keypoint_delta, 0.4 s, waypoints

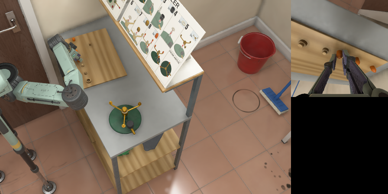R -355 1563 1224, 27 91 31, -75 0 66, 17. Base. Camera 1601, 1 85 53, 100 -2 0

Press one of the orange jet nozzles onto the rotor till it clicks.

R507477485492500509518500487 B500500500
